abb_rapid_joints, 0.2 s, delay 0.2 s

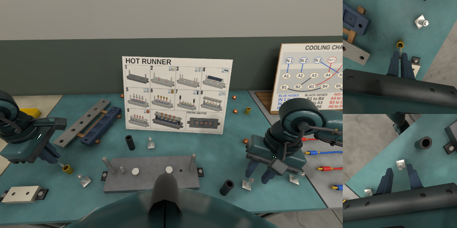R joints 62 74 -74 136 -91 89 -94, 266 -251 89, -19 8 -98, 42 91 0, 33. L joints 102 83 -112 126 -94 82 -47, 335 350 98, -1 0 -100, -100 -1 1, 7. Torso joints 435. Base. Camera 110 -2 504, 70 -2 -71, -3 -100 0
T_ROB_R: MoveAbsJ [62.0,74.2,-73.5,136.5,-91.0,89.1,-94.1], vmax, fine, tool0;
T_ROB_R: g_MoveTo 32.6;
T_ROB_L: MoveAbsJ [102.4,83.2,-112.3,125.7,-94.3,81.6,-47.0], vmax, fine, tool0;
T_ROB_L: g_MoveTo 6.6;
Set_torso [434.7];
Set_base [0.0,0.0,0.0];

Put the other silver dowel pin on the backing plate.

T_ROB_R: MoveAbsJ [62.4,74.3,-73.2,136.6,-90.4,89.4,-94.1], vmax, fine, tool0;
T_ROB_L: MoveAbsJ [105.0,62.6,-115.0,121.1,-90.0,76.7,-32.6], vmax, fine, tool0;
T_ROB_L: g_MoveTo 0.0;
Set_torso [431.4];
Set_base [-0.1,0.0,0.0];
